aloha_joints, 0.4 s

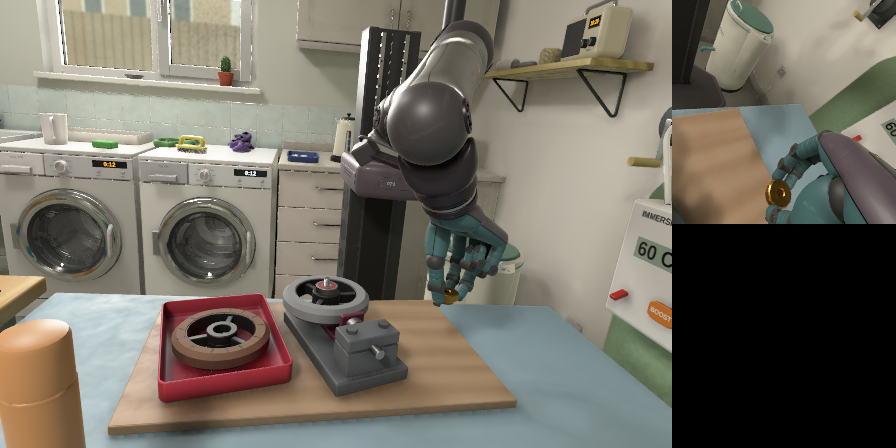R joints 2 71 -37 43 -127 -106 27, 615 -84 109, 1 0 -100, -57 82 -1, 22, tips 15 27 124, 23 65 125, 7 64 125, -10 42 56, -22 42 51. Torso joints 633. Camera 1079 -318 330, -95 17 -28, 16 99 7
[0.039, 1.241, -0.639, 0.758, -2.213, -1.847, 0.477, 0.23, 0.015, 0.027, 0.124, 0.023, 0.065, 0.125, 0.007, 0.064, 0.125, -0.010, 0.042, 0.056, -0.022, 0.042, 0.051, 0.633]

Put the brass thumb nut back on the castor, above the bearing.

[-0.021, 1.280, -0.711, 0.667, -2.562, -1.976, -0.185, 0.08, 0.016, 0.040, 0.121, 0.022, 0.058, 0.123, 0.006, 0.058, 0.123, -0.011, 0.042, 0.056, -0.022, 0.042, 0.051, 0.633]
